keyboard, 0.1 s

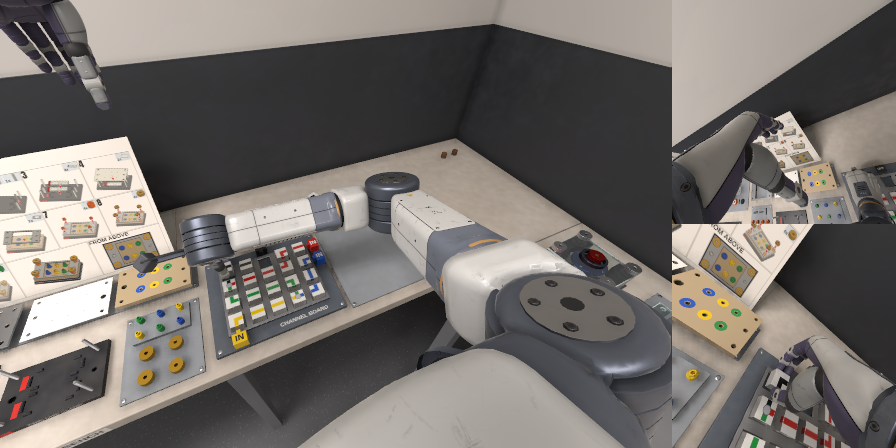R -258 524 376, 1 100 1, -41 0 91, 24, tips 15 26 124, 24 65 125, 6 65 125, -10 42 57, -22 41 52. L -325 136 394, 0 100 0, 61 0 -79, 96, tips 15 12 123, 21 -106 124, 4 -106 125, -13 -107 122, -28 -104 102. Base. Camera 1431, 0 71 70, 100 0 0

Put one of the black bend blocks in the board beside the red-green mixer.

R> f3 x15
